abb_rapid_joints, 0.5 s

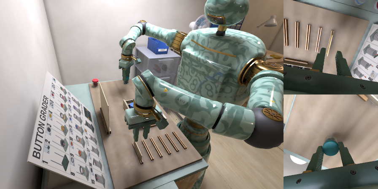R joints 117 72 -115 125 -119 97 -108, 391 -324 106, 0 0 -100, 76 65 0, 37. L joints 95 32 -84 90 125 -115 2, 531 157 129, 0 0 -100, 100 -7 0, 26. Torso joints 305. Base. Camera 729 470 552, -42 -72 -55, -89 45 9
T_ROB_R: MoveAbsJ [116.9,71.9,-114.9,125.4,-119.5,96.9,-108.0], vmax, fine, tool0;
T_ROB_R: g_MoveTo 36.9;
T_ROB_L: MoveAbsJ [95.1,32.2,-84.5,90.1,125.0,-114.9,1.5], vmax, fine, tool0;
T_ROB_L: g_MoveTo 25.7;
Set_torso [305.3];
Set_base [0.0,0.0,0.0];

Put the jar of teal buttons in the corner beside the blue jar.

T_ROB_R: MoveAbsJ [112.0,50.9,-109.9,121.5,-115.4,92.6,-89.5], vmax, fine, tool0;
T_ROB_R: g_MoveTo 34.0;
T_ROB_L: MoveAbsJ [95.3,32.3,-84.4,90.2,125.2,-115.0,1.6], vmax, fine, tool0;
Set_torso [304.2];
